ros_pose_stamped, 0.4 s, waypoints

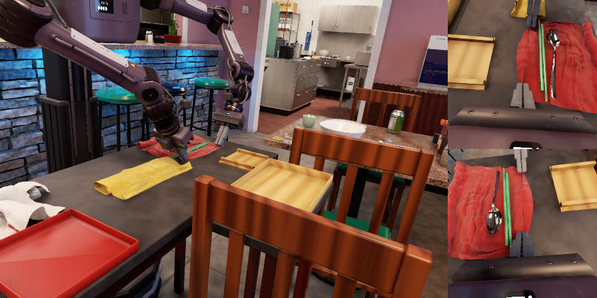R 412 19 17, 0 57 -82, 100 0 0, 2. L 425 210 17, 0 -60 -80, -100 0 0, 2. Base. Camera 987 -743 379, -47 82 -33, 85 52 8
right_pose: {position: {x: 0.4118, y: 0.0188, z: 0.0165}, orientation: {x: -0.676, y: -0.674, z: -0.211, w: 0.208}}
right_gripper: {position: 0.0018}
left_pose: {position: {x: 0.4245, y: 0.2104, z: 0.0166}, orientation: {x: 0.669, y: -0.671, z: 0.227, w: 0.225}}
left_gripper: {position: 0.0017}
base: {forward: 0.0000, left: 0.0000, turn_left: 0.000}

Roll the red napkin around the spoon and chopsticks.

right_pose: {position: {x: 0.4095, y: 0.0192, z: 0.0235}, orientation: {x: -0.675, y: -0.680, z: -0.208, w: 0.198}}
right_gripper: {position: 0.0029}
left_pose: {position: {x: 0.4196, y: 0.2112, z: 0.0268}, orientation: {x: 0.674, y: -0.673, z: 0.220, w: 0.210}}
left_gripper: {position: 0.0028}
base: {forward: -0.0002, left: 0.0000, turn_left: 0.000}
